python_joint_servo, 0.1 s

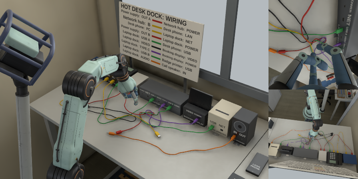R joints -19 8 91 -20 63 75, 512 94 103, 18 -18 -97, 64 -73 25, 29, tips 0 29 102, 17 10 147, -17 10 147. Torso joints 41. Base. Camera -504 -883 1179, 59 56 -58, 65 -76 -7
arm.servo_j([-0.328, 0.132, 1.582, -0.346, 1.102, 1.307])
arm.gripper.move(0.029)
arm.move_thumb(0.000, 0.029, 0.102)
arm.move_index(0.017, 0.010, 0.147)
arm.move_middle(-0.017, 0.010, 0.147)
torso.move(0.041)
base.move(0.000, 0.000, 0.000)

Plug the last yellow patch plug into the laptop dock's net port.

arm.servo_j([-0.249, 0.139, 1.575, -0.329, 1.164, 1.548])
arm.gripper.move(0.028)
arm.move_thumb(0.000, 0.029, 0.103)
arm.move_index(0.016, 0.009, 0.147)
arm.move_middle(-0.017, 0.010, 0.146)
